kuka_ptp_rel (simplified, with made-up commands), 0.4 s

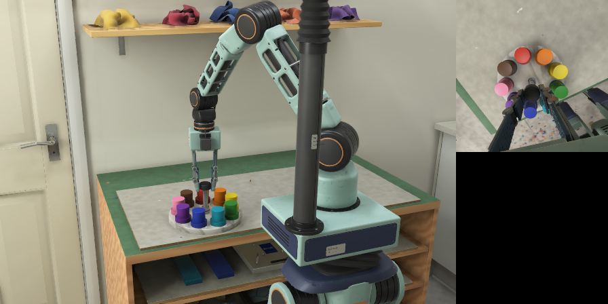R joints -45 31 -22 110 18 43 25, 437 209 988, -2 1 -100, -23 -97 0, 36. Torso joints 440. Base. Camera -1020 667 1607, 89 -33 -32, -35 -94 0

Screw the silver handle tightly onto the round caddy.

PTP_REL {A1 -8.08, A2 2.50, A3 -10.68, A4 -0.03, A5 8.62, A6 2.24, A7 40.28}
GRIP(31.8)
